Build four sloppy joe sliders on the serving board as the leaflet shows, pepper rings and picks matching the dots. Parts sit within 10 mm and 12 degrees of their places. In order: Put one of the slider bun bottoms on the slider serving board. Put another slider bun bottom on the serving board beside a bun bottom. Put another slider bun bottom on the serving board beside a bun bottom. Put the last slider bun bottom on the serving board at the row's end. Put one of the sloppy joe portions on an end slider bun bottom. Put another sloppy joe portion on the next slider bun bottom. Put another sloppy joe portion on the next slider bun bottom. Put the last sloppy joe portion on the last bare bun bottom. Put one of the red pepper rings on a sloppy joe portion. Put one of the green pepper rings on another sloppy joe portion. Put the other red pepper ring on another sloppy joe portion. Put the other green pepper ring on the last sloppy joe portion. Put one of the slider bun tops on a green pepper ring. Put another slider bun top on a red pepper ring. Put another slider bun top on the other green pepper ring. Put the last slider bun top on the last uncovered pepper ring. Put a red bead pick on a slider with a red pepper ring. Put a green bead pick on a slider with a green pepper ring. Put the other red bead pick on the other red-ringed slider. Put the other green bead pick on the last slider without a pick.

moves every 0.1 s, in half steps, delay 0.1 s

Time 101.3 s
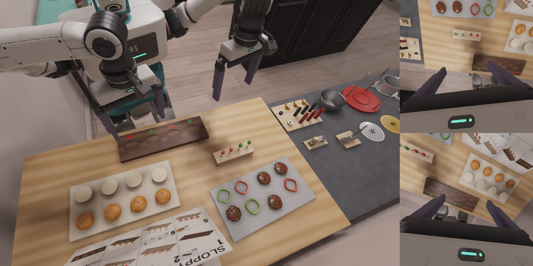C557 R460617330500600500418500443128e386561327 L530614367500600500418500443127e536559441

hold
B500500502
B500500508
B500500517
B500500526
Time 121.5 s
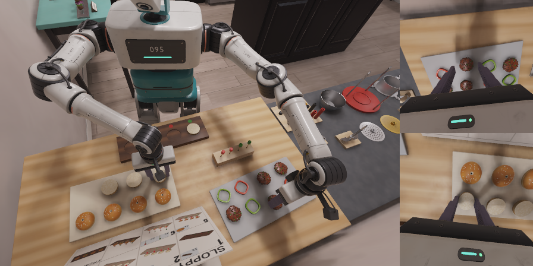C557 R468680317500600499403500474047e403595350 L576671292500600500408500460070e559601365

R501482509
R507474529
R514474560e494468506
R519478583e496464508
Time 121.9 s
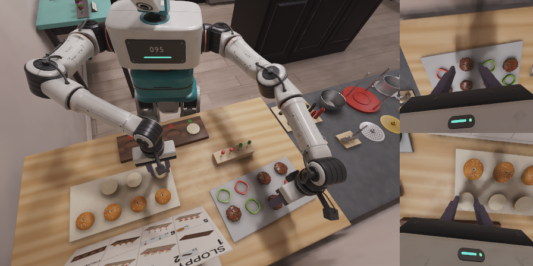C557 R469676324500600499403500474046e401591351 L576671292500600500408500460070e559601365

R520486592e500472507
R523492595e507478507
R522494598e514478507
R521496597e519480507
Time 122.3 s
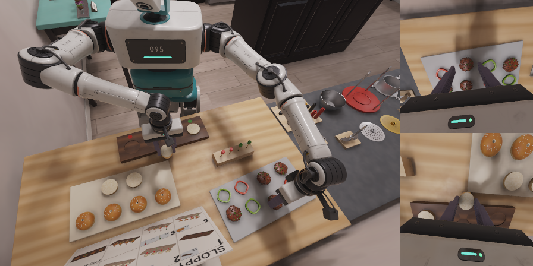C557 R474673345500600499403499474046e403585352 L576671292500600500408500460070e559601365

R521500594e523484506
R516504575e525488505
R512506550
R506506527
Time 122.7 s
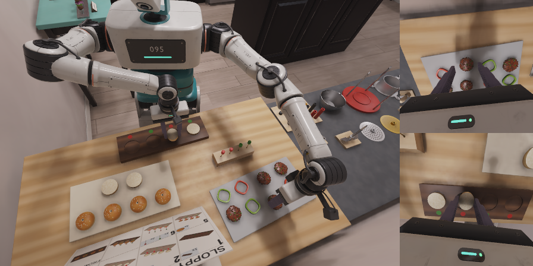C557 R478674361500600499403499474046e408581354 L576671292500600500408500460070e559601365

hold
R501502502
R502500499503500501500
hold
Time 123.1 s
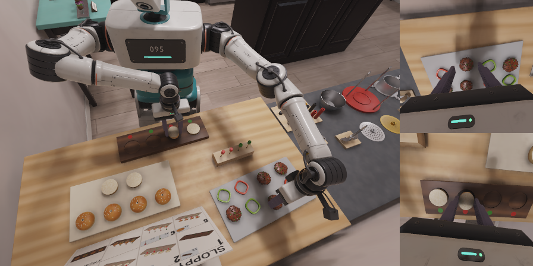C557 R478675362499600500403499474046e408582353 L576671292500600500408500460070e559601365

hold
R497512499499500498500
R497522499
R500518500
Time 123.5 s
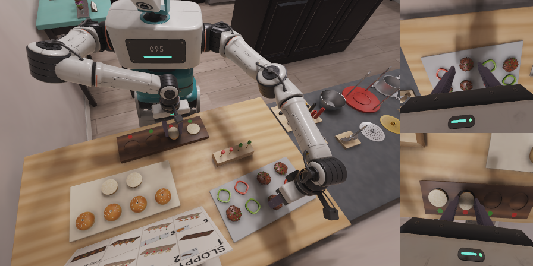C557 R478677362500600500403500474046e408583353 L576671292500600500408500460070e559601365

R502510499500500500528
hold
R500502500
hold
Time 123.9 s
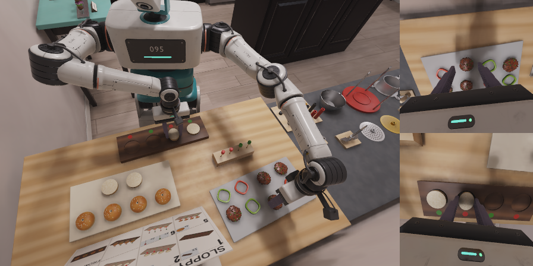C557 R478678362500600500403500474062e409584353 L576671292500600500408500460070e559601365

hold
hold
R500498500
R500486500
R498470497
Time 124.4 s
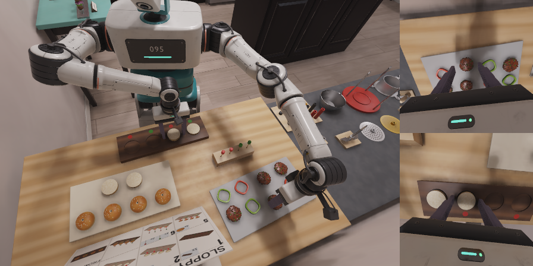C557 R478677362500600500403500474074e408583353 L576671292500600500408500460070e559601365

R490452485
R480442470
R465458447
R451480427
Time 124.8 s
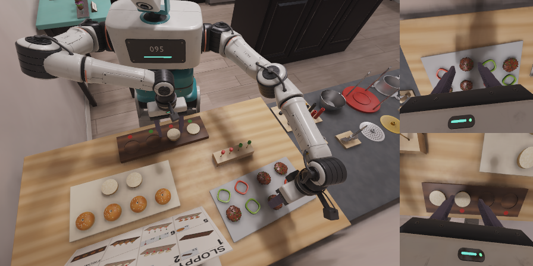C557 R474667356500600500403500474074e401580354 L576671292500600500408500460070e559601365

R446496418e448508501
R446502418e455510501
R446504418e460514500
R446506418e464516500
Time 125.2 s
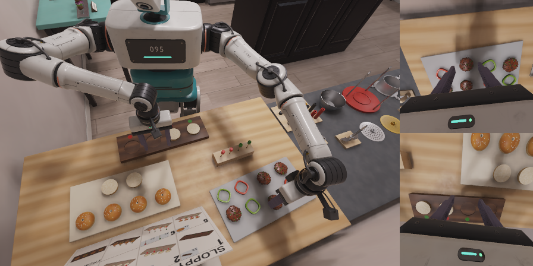C557 R462666337500600500403500474074e390583354 L576671292500600500408500460070e559601365

R446506418e469516501
R446506418
R448508422
R454508427
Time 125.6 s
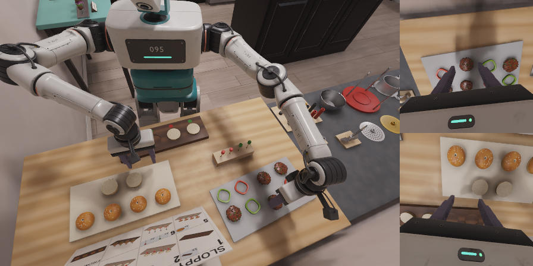C557 R450668320500600500403501474074e384587354 L576671292500600500408500460070e559601365

R465510447
R479510468
R493506486
hold
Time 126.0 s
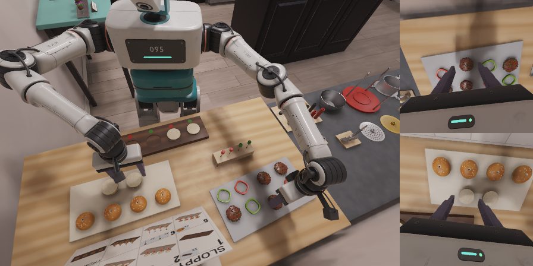C557 R444670311500600500403500474074e383590353 L576671292500600500408500460070e559601365

R501502502
hold
R500502500
R500512500
